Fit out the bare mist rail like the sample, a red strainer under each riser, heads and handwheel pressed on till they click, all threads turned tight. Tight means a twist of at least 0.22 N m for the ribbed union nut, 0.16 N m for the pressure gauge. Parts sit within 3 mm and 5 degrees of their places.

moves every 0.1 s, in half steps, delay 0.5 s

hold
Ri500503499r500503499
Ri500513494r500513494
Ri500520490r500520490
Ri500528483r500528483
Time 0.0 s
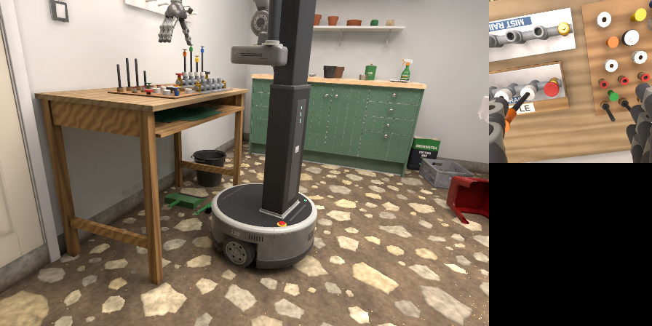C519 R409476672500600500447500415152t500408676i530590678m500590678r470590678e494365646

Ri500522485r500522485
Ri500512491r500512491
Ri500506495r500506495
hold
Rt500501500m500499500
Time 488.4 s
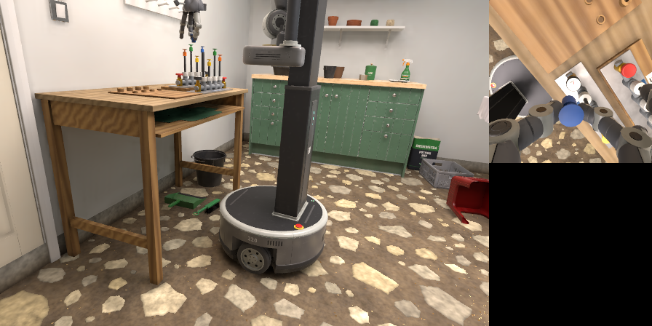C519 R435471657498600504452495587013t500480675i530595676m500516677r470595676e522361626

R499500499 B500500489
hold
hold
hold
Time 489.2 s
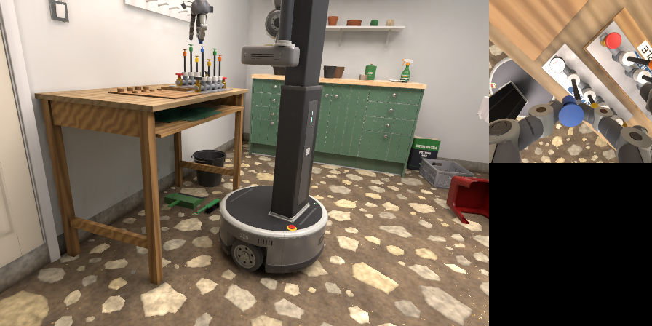C519 R440471669498600505462495592013t500480675i530595676m500516677r470595676e523361629

R513524523504502504500
R505516512503502503500
hold
hold
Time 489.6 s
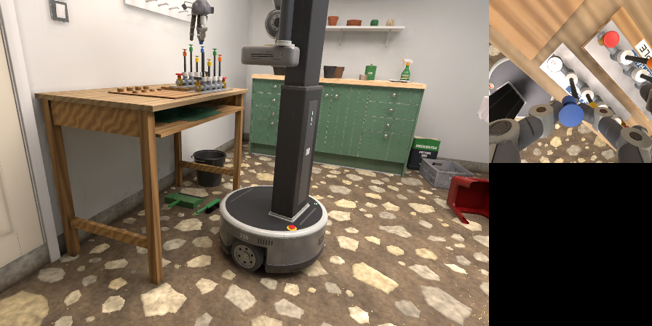C519 R442473673496600506464493593013t500480675i530595676m500516677r470595676e524361630

hold
hold
hold
R501512501
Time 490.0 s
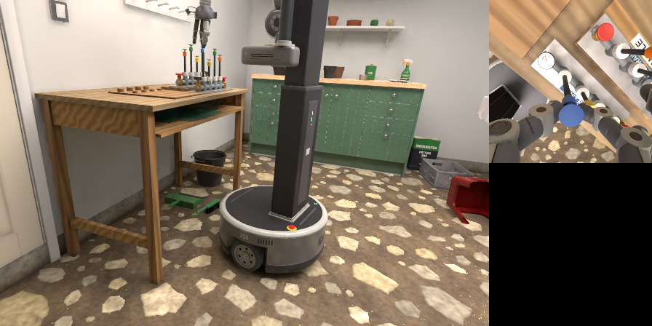C519 R443477676494600508465491593013t500480675i530595676m500516677r470595676e524361630

R501524501
R500524500
R500518500
R501516499
R500516500
R500512500
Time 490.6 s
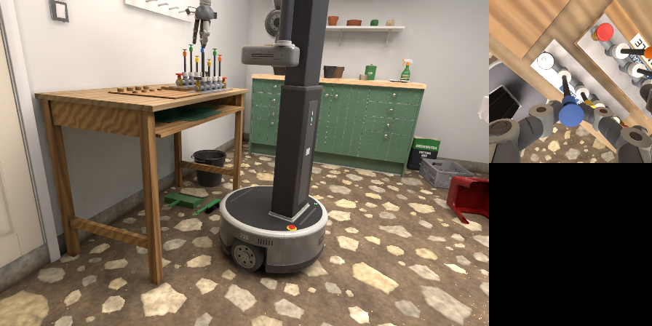C519 R443478676494600508465491593013t500480675i530595676m500516677r470595676e522361630

hold
hold
Rt500515494i500501500m500474488r500501500
R500508500t500525488i500502499m500461477r500502499
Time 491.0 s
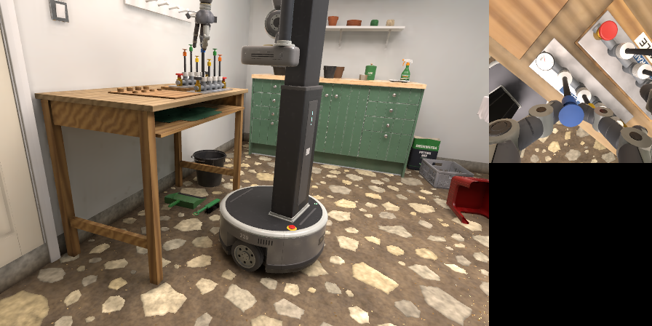C519 R443482676494600508465491593013t500480675i530595676m500517677r470595676e520361630

R500512500t500529486i500501500m500457473
R500516500m500457473r500499500
R500520500t500530485i500499500m500456472
R501522501m500455471
